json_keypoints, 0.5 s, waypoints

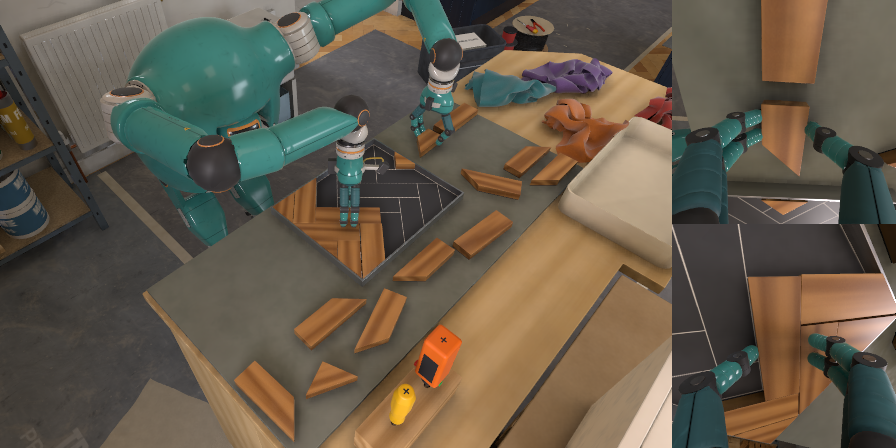R 482 18 48, 17 -18 -97, 69 -68 25, 54, tips 0 -37 145, 12 34 147, -12 34 147. L 438 386 36, 0 0 -100, 100 1 0, 44, tips 0 31 145, 12 -30 147, -12 -30 147. Base. Camera 963 -525 841, -45 47 -76, 71 70 1
{"right": {"points": [461.0, 40.2, 163.7, 456.3, 43.2, 38.3, 507.2, -6.9, 56.9], "thumb": [0.0, -36.6, 145.5], "index": [11.5, 34.3, 146.7], "middle": [-11.5, 34.2, 146.5]}, "left": {"points": [438.1, 386.4, 156.2, 470.4, 386.3, 36.3, 406.3, 385.6, 36.2], "thumb": [0.0, 30.9, 145.3], "index": [11.5, -30.3, 146.7], "middle": [-11.5, -30.3, 146.5]}, "base": [0.0, 0.0, 0.000]}

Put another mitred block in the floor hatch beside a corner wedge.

{"right": {"points": [458.6, 42.4, 181.4, 454.4, 44.9, 56.1, 504.7, -4.3, 74.6], "thumb": [0.0, -34.9, 145.3], "index": [11.5, 34.4, 146.7], "middle": [-11.5, 34.3, 146.5]}, "left": {"points": [437.6, 377.7, 196.5, 460.4, 375.0, 76.1, 411.2, 380.8, 76.9], "thumb": [0.0, 17.2, 142.2], "index": [11.5, -19.7, 144.7], "middle": [-11.5, -19.8, 144.4]}}
